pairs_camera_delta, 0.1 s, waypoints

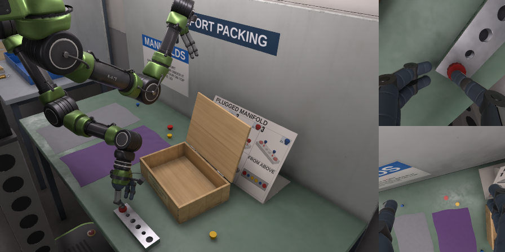R -19 -355 1329, 20 62 76, 54 58 -61, 126, tips 0 -75 146, 12 74 147, -12 74 147. L -238 276 1097, -1 84 54, -32 50 -80, 28, tips 0 22 147, 12 -22 146, -12 -23 147. Base. Camera 871, 1 -84 -54

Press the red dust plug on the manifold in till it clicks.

R: position x=+0 y=+2 z=+1 rotation rx=-0.2 ry=+0.1 rz=-0.4 thumb thumb_x=+0 thumb_y=+4 thumb_z=+0 index index_x=+0 index_y=-4 index_z=+0 middle middle_x=+0 middle_y=-4 middle_z=+0 | L: position x=+0 y=-2 z=-1 rotation rx=+0.4 ry=+0.0 rz=-0.2 grip=-1 thumb thumb_x=+0 thumb_y=-1 thumb_z=+0 index index_x=+0 index_y=+0 index_z=+0 middle middle_x=+0 middle_y=+0 middle_z=+0 | base forward=+0 left=+0 turn_left=+0.0
